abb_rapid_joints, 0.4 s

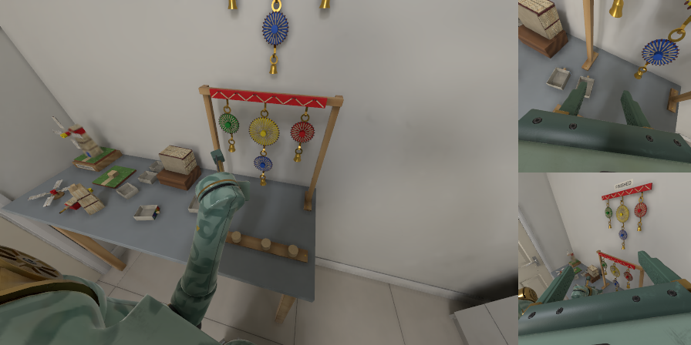R joints 101 49 -22 130 -110 81 10, 340 -114 665, 54 84 -8, 84 -53 9, 110. L joints 13 -6 -11 140 13 -128 -119, 444 259 200, 65 36 -67, 44 -89 -5, 60. Torso joints 322. Base. Head 24 42. Camera 148 34 585, 68 30 -67, 41 -91 0
T_ROB_R: MoveAbsJ [101.0,48.7,-21.8,129.8,-110.1,80.6,9.7], vmax, fine, tool0;
T_ROB_R: g_MoveTo 110.0;
T_ROB_L: MoveAbsJ [13.1,-5.7,-11.3,140.0,12.8,-128.4,-119.0], vmax, fine, tool0;
T_ROB_L: g_MoveTo 59.8;
Set_torso [322.3];
Set_base [0.0,0.0,0.0];
Set_head [24.1,41.9];

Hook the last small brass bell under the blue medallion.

Stop;
